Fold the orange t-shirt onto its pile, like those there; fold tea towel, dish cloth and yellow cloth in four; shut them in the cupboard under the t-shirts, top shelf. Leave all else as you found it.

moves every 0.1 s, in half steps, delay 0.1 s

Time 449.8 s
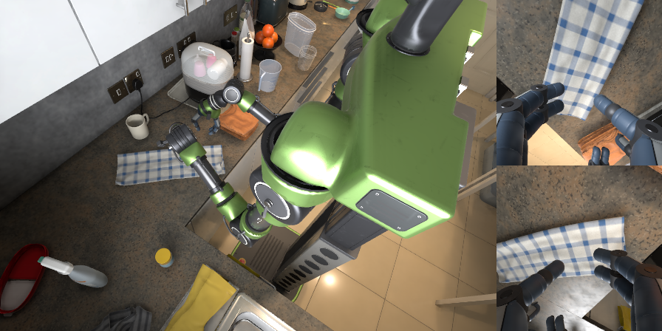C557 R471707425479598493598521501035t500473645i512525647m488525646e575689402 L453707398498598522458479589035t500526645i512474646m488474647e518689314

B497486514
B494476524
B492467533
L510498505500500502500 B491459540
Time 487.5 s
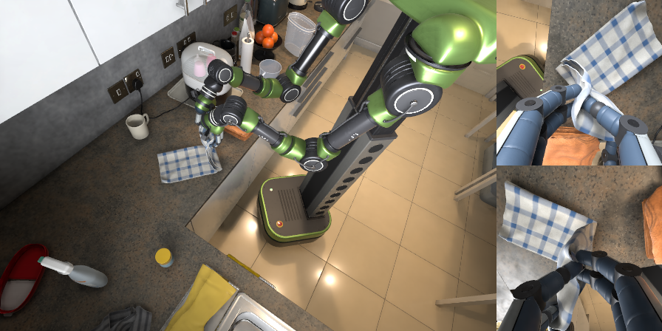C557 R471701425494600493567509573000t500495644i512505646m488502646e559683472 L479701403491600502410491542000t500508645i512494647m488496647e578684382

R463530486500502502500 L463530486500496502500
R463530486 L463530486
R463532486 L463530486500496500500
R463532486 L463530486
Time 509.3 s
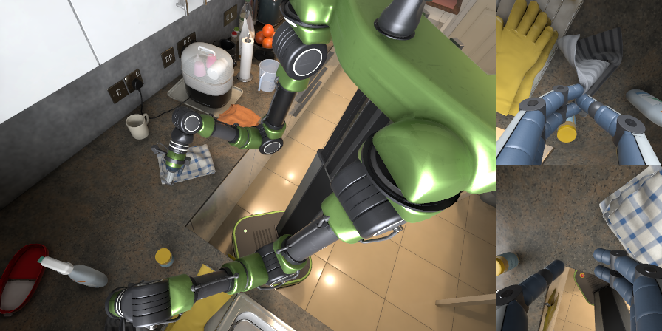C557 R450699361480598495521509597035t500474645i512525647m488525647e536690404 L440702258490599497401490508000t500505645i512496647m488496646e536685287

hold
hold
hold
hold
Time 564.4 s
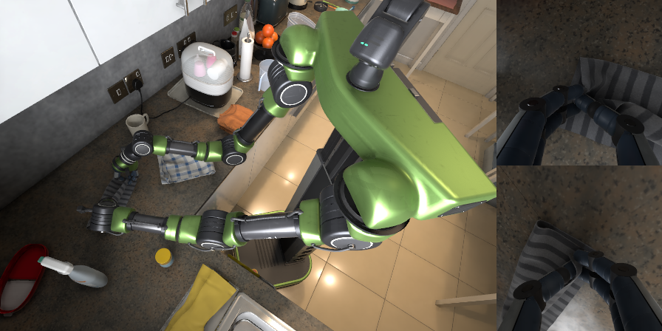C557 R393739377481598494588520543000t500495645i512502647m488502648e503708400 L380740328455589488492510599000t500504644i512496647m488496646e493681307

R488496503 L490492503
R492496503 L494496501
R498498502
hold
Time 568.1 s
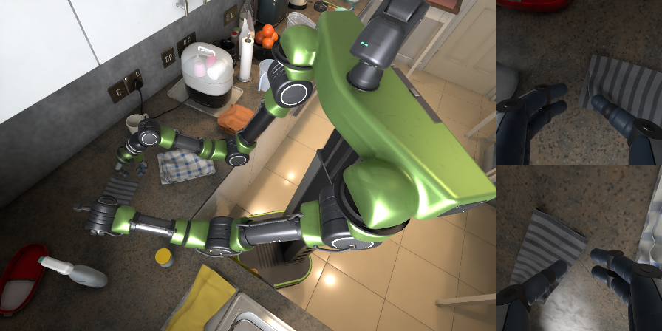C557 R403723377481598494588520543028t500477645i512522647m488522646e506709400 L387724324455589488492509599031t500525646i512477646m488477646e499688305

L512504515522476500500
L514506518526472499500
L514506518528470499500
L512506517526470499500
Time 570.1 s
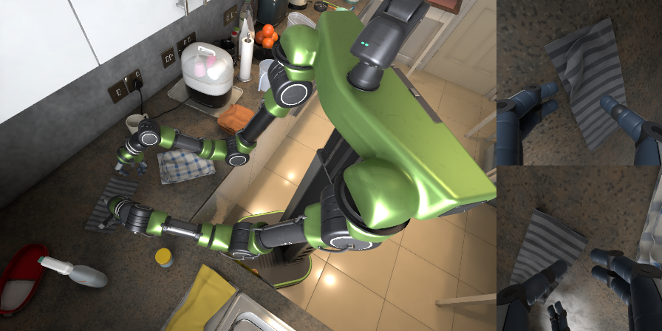C557 R402723377481598494588520543028t500477645i512522647m488522646e506709401 L394736339456588518429454553049t500534645i512467646m488467647e516702306

L492508503
L486504502
L481502504
L477500506
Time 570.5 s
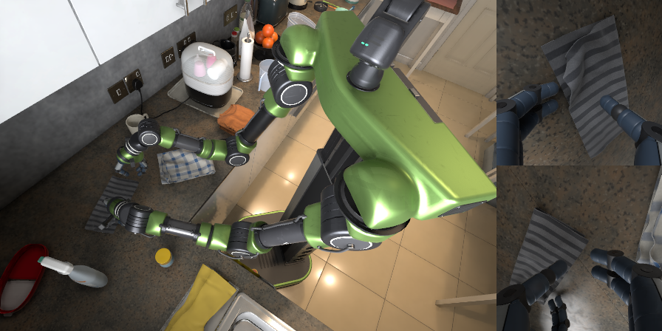C557 R403723377481598494588520543028t500477645i512522647m488522646e506709400 L392738339456588518429453553049t500534645i512467646m488467647e515701307

L477500504
L480498500
L483496492
L488496485
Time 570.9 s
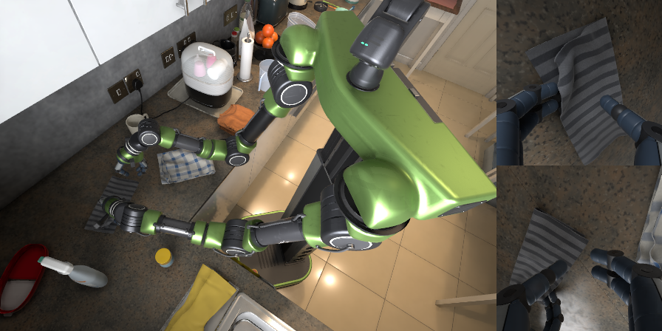C557 R402723377481598494588520543028t500477645i512522647m488522646e506709400 L387739340456588518429453553049t500534645i512467646m488467647e511698307

L492494477
L497494474
L501494472
L503494472
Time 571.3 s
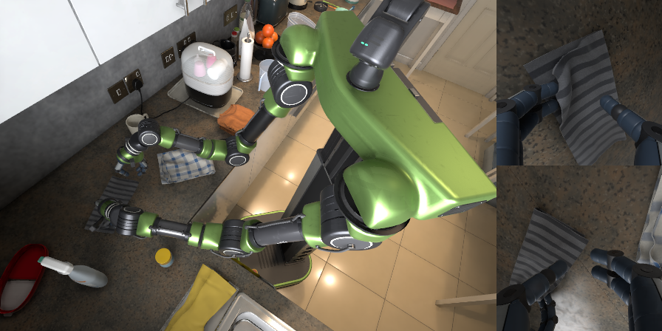C557 R403723377481598494588520543028t500477645i512522647m488522646e506709400 L385738337455588518429453553049t500534645i512467646m488467647e509697306

L505496472
L503494472
L503492472
L505488476
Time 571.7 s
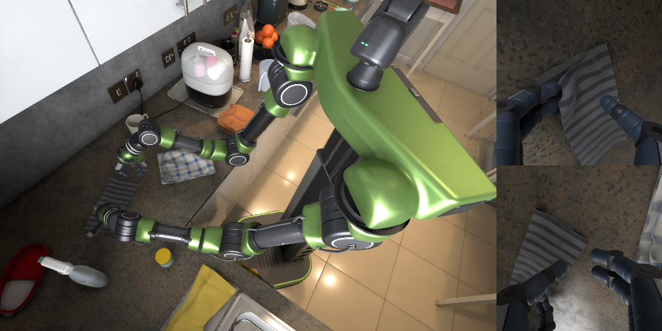C557 R403723377481598494588520543028t500477645i512522647m488522646e506709400 L385738332456588518429453553049t500534645i512467646m488467647e509698304

L506486481
L506480487
L505474489
L507472493
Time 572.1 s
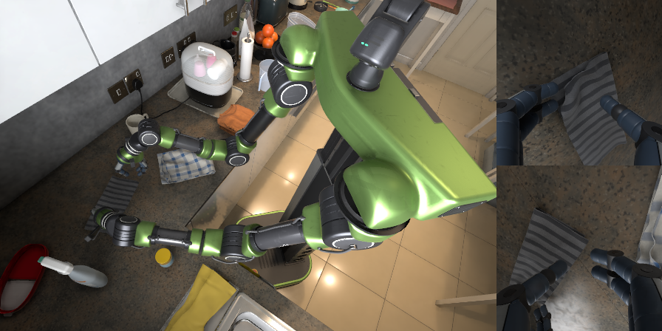C557 R403723377481598494588520543028t500477645i512522647m488522646e506709401 L386735328455588518429453553049t500534645i512467646m488467647e510698303

L507472493
L507472493
L507472493
L505476494
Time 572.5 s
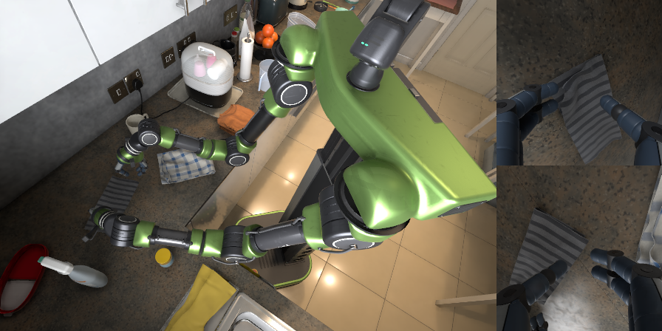C557 R403723377481598494588520543028t500477645i512522647m488522646e506709401 L387731327455588518429453553049t500534645i512467646m488467647e510698302

L504482496
hold
hold
hold
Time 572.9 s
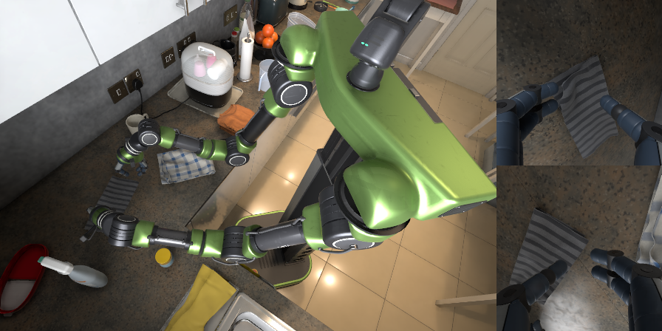C557 R403723377481598494588520543028t500477645i512522647m488522646e506709401 L387727326455588518429453553049t500534645i512467646m488467647e510698302

R498498500500494500500t500495500i500505500m500505500 L506494501498500500500
R496500500502486500500t500490500i500510500m500510500 L510490501496502500500
R490502501504476498500 L518484502492504501500
R486504502506468497500 L522480502490506501500
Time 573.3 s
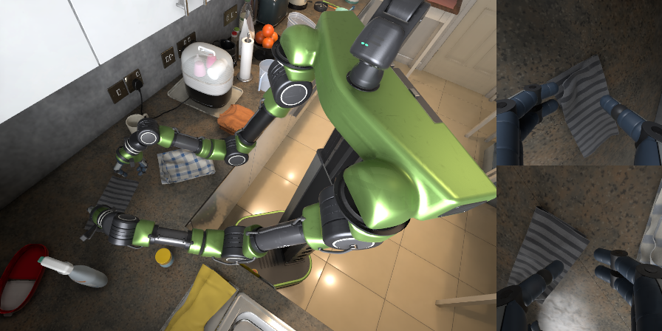C557 R402723377481598494586520547040t500471645i512528647m488528647e505709401 L388726326456588517429454554049t500534645i512467646m488467647e511699302

R482502502507462495500 L526478503490508501500
R482502502507460495500 L526476503490508501500
R482504502507460495500 L528476503490508501500
R482504502509460495500 L528476503488508501500
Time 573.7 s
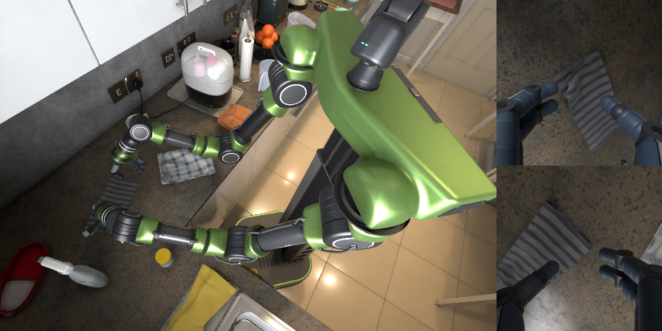C557 R398724378486599494573515567047t500467645i512531647m488532647e500706401 L392723327456589513432457560049t500534645i512467646m488467647e513700302

R479506504506460497500 L532476505488508501500
R479508504507460495500 L536474506488510501500
R479514504505460494500 L542472507490512501500
R478516502505460494500 L547470507490516501500
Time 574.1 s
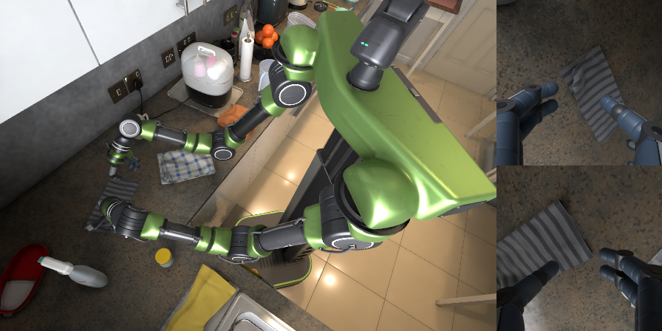C557 R395726378490599496555509583047t500467645i512532647m488532647e492702402 L397719328456589509436462566049t500534645i512467646m488467647e515702303

R476522501503460494500 L554470506488518501500
R475524503503460492500 L557468508488520501500
R477528504503464492500 L562468507488520499500
R480528502503468494500 L564468507488522499500
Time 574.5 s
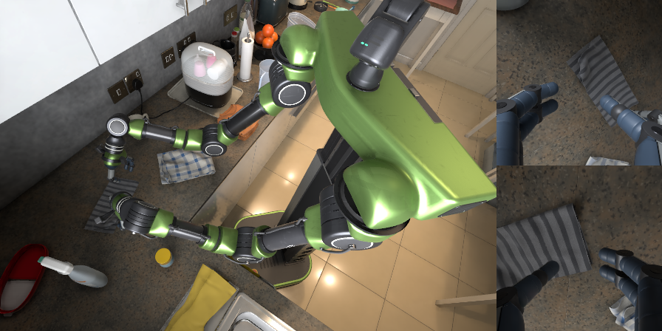C557 R390731379496600496533505594047t500467645i512532647m488532647e484696403 L407714329456589507444466576049t500534645i512467646m488467647e519704303

R484530502502476496500 L566470505488522499500
R490530501502482498500 L568472503486524498500
R494532499500490498500 L570472502486524498500
R498532500500494500500 L572472502486524498500
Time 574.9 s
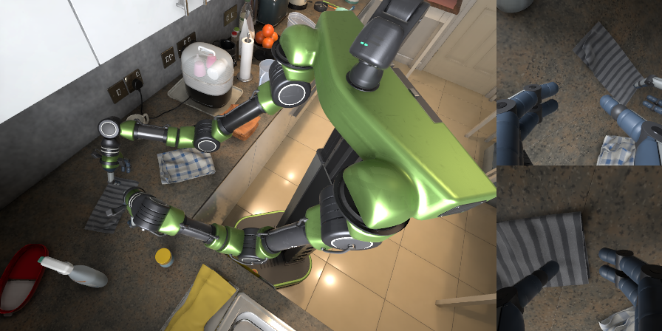C557 R387736379499600497519503598047t500467645i512532647m488532647e478691403 L418708330457590506455473585049t500534645i512467646m488467647e524707303

R500526500 L560476501490520499500
R504520500 L546484501492516499500
R504514498 L526492499
R502512498 L512496499
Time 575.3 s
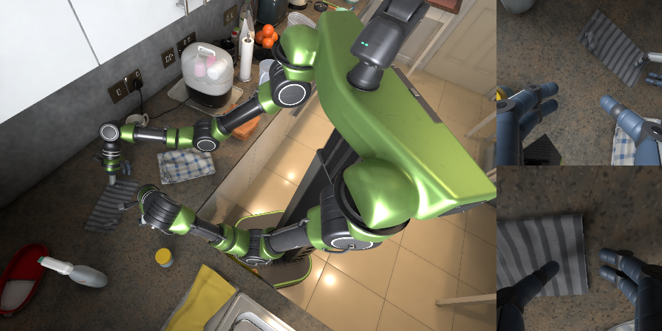C557 R387741380499600497517503598047t500467645i512532647m488532647e477690403 L428705330458590505466479592049t500534645i512467646m488467647e527708303

hold
hold
hold
hold
hold
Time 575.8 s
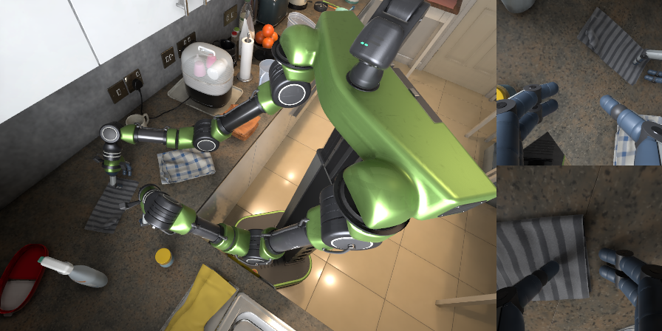C557 R386743379499600497517503598047t500467645i512532647m488532647e477690403 L428705330458591505466479592049t500534645i512467646m488467647e527709303

hold
R502502500
R502504500
R502506498
R504508498
hold
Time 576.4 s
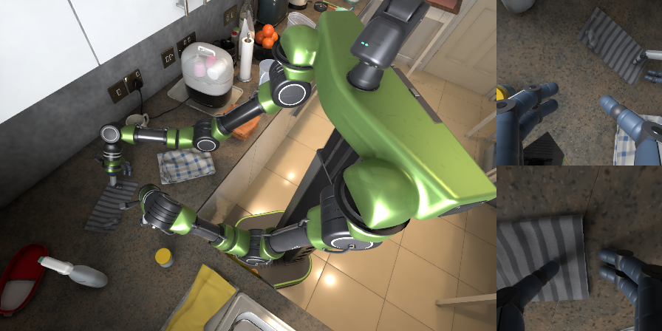C557 R386743379499600497517503598047t500467645i512531646m488531646e477690403 L429705330458591505466479592049t500534645i512467646m488467647e527709303

hold
R502506498
Rm500500501
hold
hold
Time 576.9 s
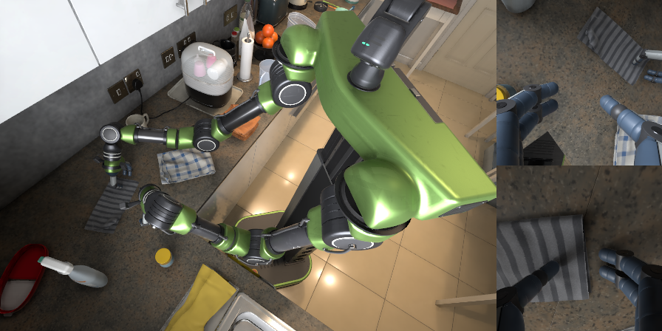C557 R386743379499600498517502598047t500467645i512532646m488532646e477690403 L429705330458591505466479592049t500534645i512467646m488467647e527709303

Rt500505500i500496500m500495500
R502506496
R503506494i500495500
R503506492t500505500i500495500m500496500
R503504492m500496500
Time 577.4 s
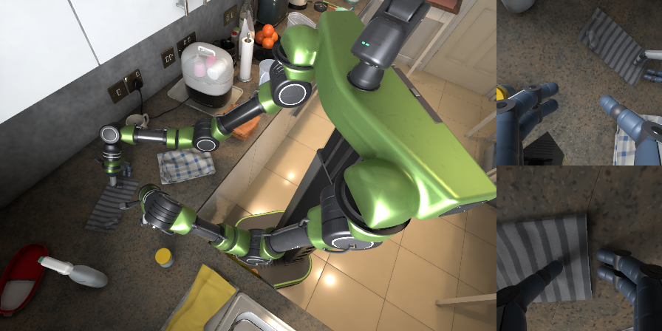C557 R386743379499600498517502598040t500472645i512529646m488529646e476689403 L429705330458591505466479592049t500534645i512467646m488467647e527709303

R503504492t500504500i500496500
R503504492t500504500i500496500m500496500
R503504492t500504500i500496500m500496500
R503504492t500504500i500496500
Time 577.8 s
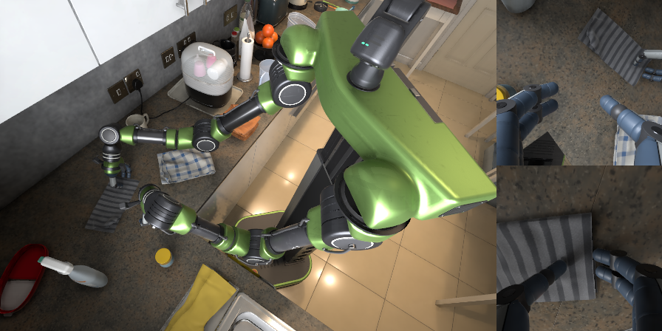C557 R386743378499600498517503598031t500477645i512524646m488527646e476689402 L428705330458591505466479592049t500534645i512467646m488467647e527709303

R503504492t500504500i500496500m500496500
R503506492t500504500i500496500
Rt500504500i500496500m500496500
R503506494t500504501i500496501m500497501
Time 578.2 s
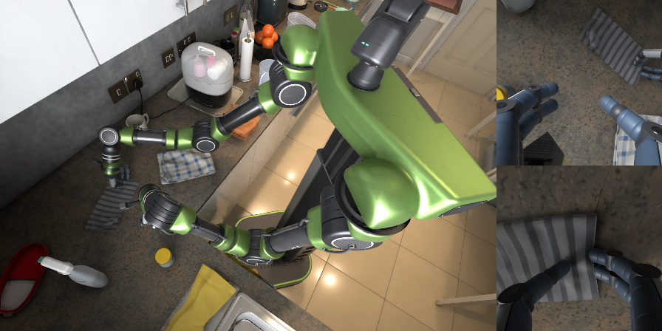C557 R386743377499600497517503598023t500481645i512520646m488524646e476689402 L429705330458591505466479592049t500534645i512467646m488467647e527709303

R503506494t500504501i500496501m500497501
R503506494t500505500i500496500m500496500
R505508494t500506500i500495500m500495500
R505506494t500506500i500495500m500495500
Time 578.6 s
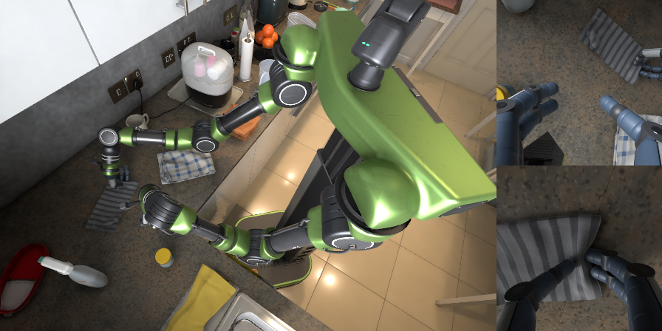C557 R386743376499600497517503598014t500487646i512515647m488521646e476689402 L429705330458591505466479592049t500534645i512467646m488467647e527709303

R505506494t500505500i500495500m500496500
R505508494t500505500i500495500m500496500 L502498500
R503508494t500505500i500495500m500496500
Rt500505500i500495500m500496500
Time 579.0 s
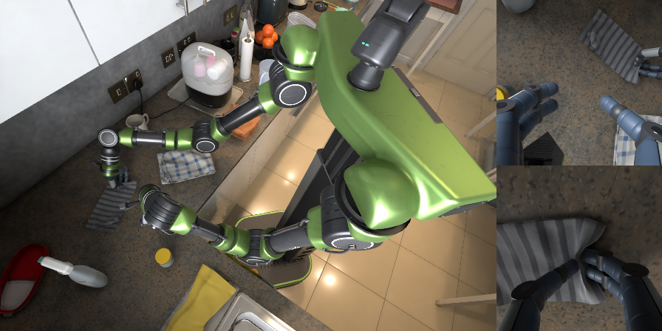C557 R386743375498600497517503598003t500493645i512510647m488515646e476689401 L429705330458591505466479592049t500534645i512467646m488467647e527709303

R504506498t500499500i500494500m500496500
Rt500499500i500493499m500495500
Ri500493499m500495500
Ri500493499m500495500
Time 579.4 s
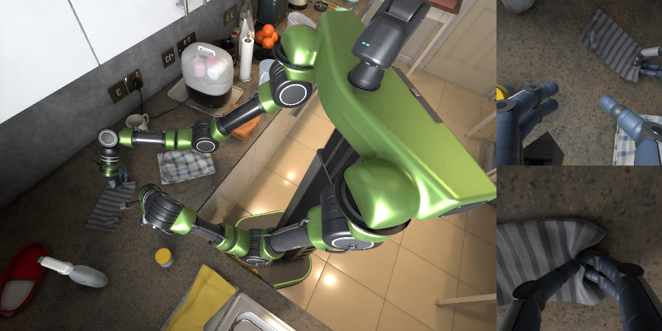C557 R385743375498600497517503598000t500492646i512508648m488511647e476689401 L429704330458591505466479592049t500534645i512467646m488467647e527708303

Ri500498499m500495500
Rm500494500
Rm500494499
Rm500493499
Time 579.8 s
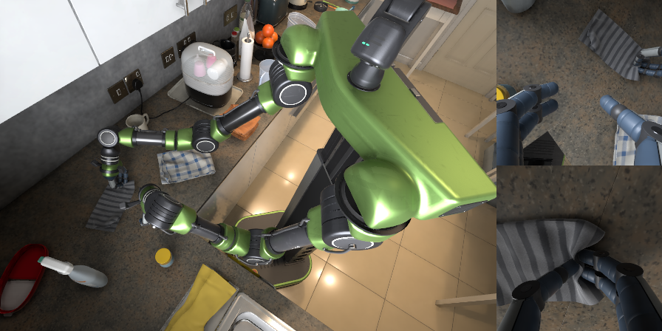C557 R385743375498600497517503598000t500492646i512508648m488508648e476689401 L429704330458591505466479592049t500534645i512467646m488467647e527708303

Rm500493499
Rt500506498i500494498m500495498
R504508498t500517491i500486493m500487493
Rt500527484i500478489m500479488
Rt500529481i500476487m500476487
R504504500
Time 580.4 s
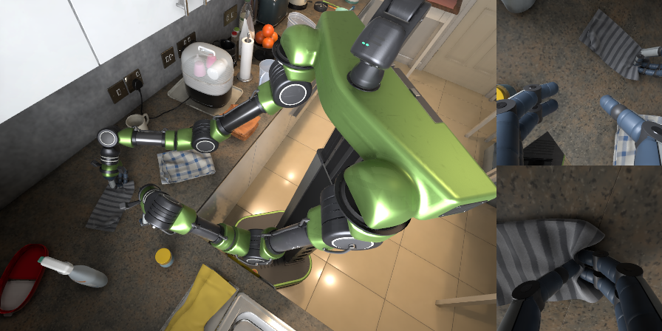C557 R385743375499600497517503598000t500493645i512506647m488506647e476689401 L429704330458591505466479592049t500534645i512467646m488467647e527708303

R504498500
R504488500
R504478498
R502466496
R503458492
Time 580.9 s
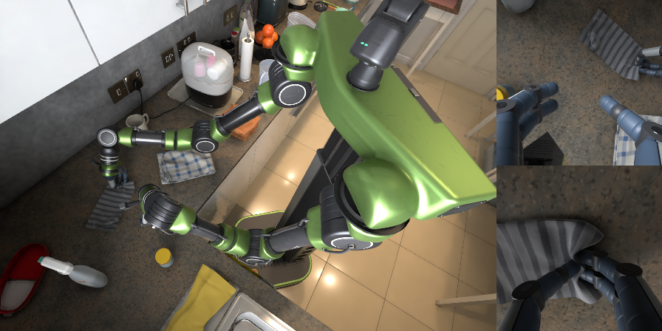C557 R385742375499600497517503598000t500493645i512506647m488506647e476689401 L428705330458591505466479592049t500534645i512467646m488467647e527709303

R501454490
R501452488
R499462490
R501476492
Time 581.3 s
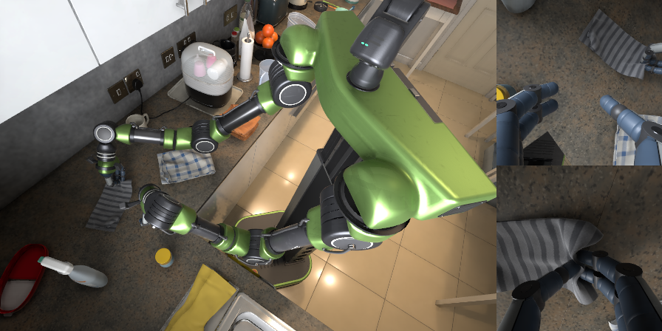C557 R385734373499600497517503598000t500493645i512506647m488506647e475688400 L429704330458591505466479592049t500534645i512467646m488467647e527709303

hold
hold
hold
R503496494502500500500
R501492488504500500500
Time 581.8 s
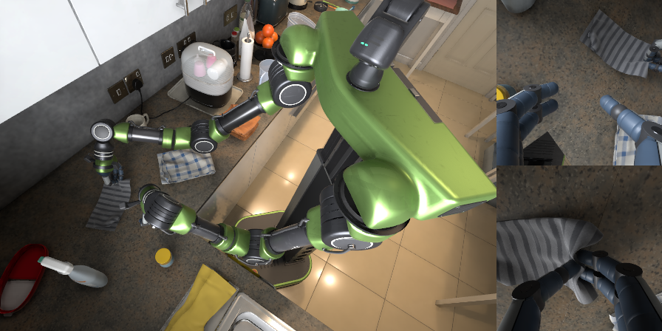C557 R385732372499600497517503598000t500493645i512506647m488506647e475687400 L428705330458591505466479592049t500534645i512467646m488467647e527709303

R498486478508500501500
R497482472510500501500
R498480466510500501500
R498480464510500501500
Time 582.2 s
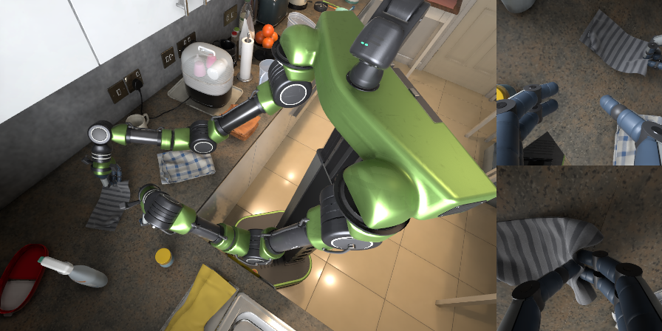C557 R385730369499600501517499598000t500493645i512506647m488506647e474686397 L428705330458591505466479592049t500534645i512467646m488467647e527709303

R498482464512500501500
R498486464512500503500
R498490462512498503500
R496492461511498505500
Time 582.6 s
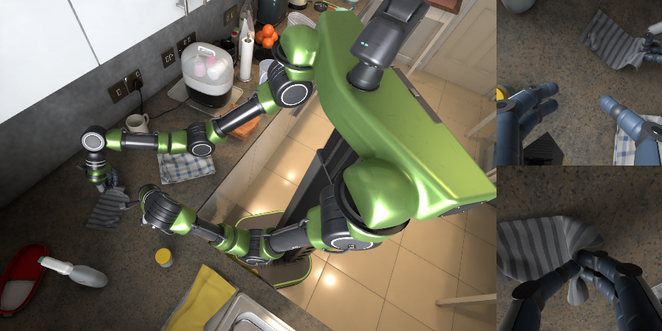C557 R384727363498600508517493598000t500493645i512506647m488506647e472684393 L428705330458591505466479592049t500534645i512467646m488467647e527709303

R496496459511500505500
R496498459511500505500
R496500459511500507500
R496500461511498507500
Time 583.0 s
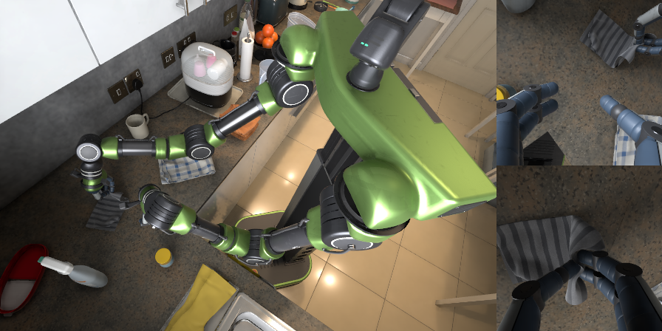C557 R383727356495599515517486598000t500493645i512506647m488506647e472681387 L428705330458591505466479592049t500534645i512467646m488467647e527709303

R498506464511498507500
R498510464509498507500
R498514464509498509500
R498516466509498509500
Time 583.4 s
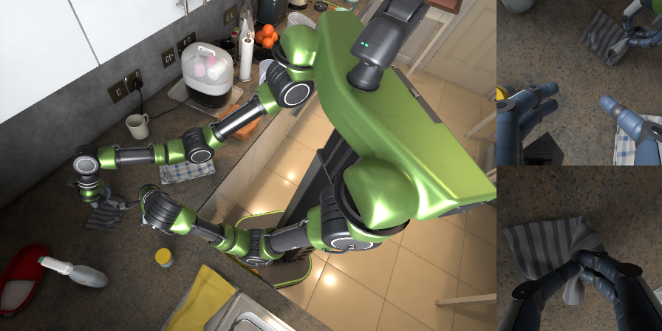C557 R382728350491597521517480597000t500493645i512506647m488506647e471679382 L428705330458591505466479592049t500534645i512467646m488467647e527709303

R498518468509498509500
R497520470507498509500
R499522472
R501524474501498506500
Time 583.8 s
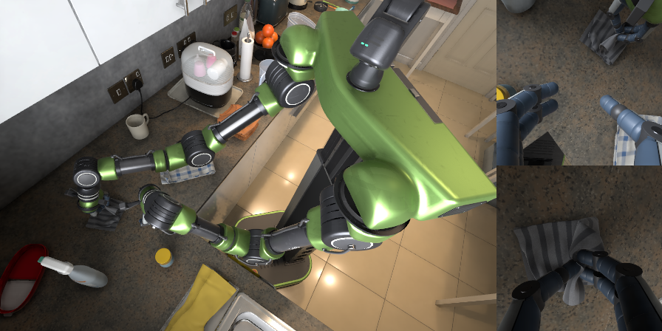C557 R380731344486595526517476596000t500493645i512506647m488506647e472678378 L428705330458591505466479592049t500534645i512467646m488467647e527709303

R500520480
R500516484502498504500
hold
R502502496500500502500
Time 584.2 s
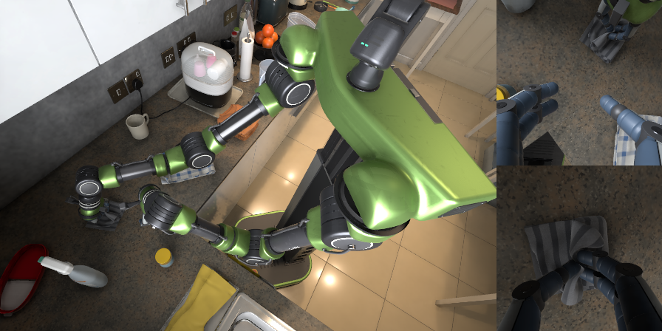C557 R380735340483595527517475596000t500493645i512506647m488506647e472677376 L428705330458591505466479592049t500534645i512467646m488467647e527709303

hold
hold
hold
hold
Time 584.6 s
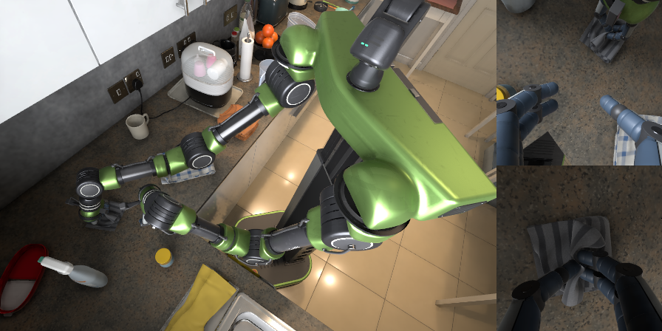C557 R380736339482595527517476596000t500493645i512506647m488506647e472677375 L428705330458591505466479592049t500534645i512467646m488467647e527709303

hold
R502498502
hold
R502496502
R504496502
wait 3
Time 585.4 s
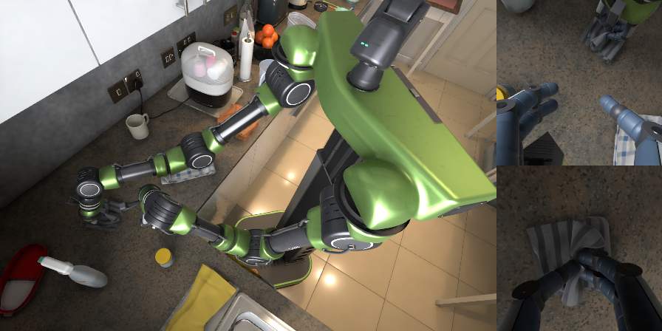C557 R380736339482595527517476596000t500493645i512506647m488506647e472677376 L428705330458591505466479592049t500534645i512467646m488467647e527709303

R502502496494500503500
R503506492485498506500
R503510490481498510500
R503510492479498510500
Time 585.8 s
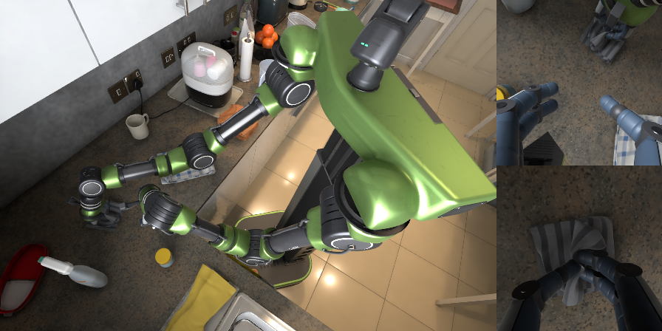C557 R380736338480595522517481597000t500493645i512506647m488506647e473679377 L428705330458591505466479592049t500534645i512467646m488467647e527709303

R503506494485500506500
hold
R502500498498500502500
hold
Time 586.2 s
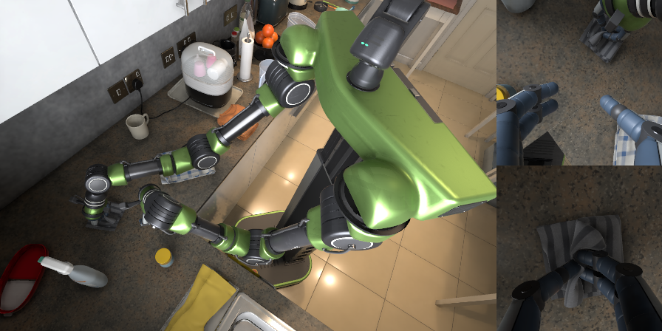C557 R380738337477596515517489598000t500493645i512506647m488506647e476683379 L429704330458591505466479592049t500534645i512467646m488467647e527709303

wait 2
Rt500524485i500481489m500480489
Rt500508494i500495495m500495495
Rt500488499i500513499m500513499
Rt500481501i500519500m500519500
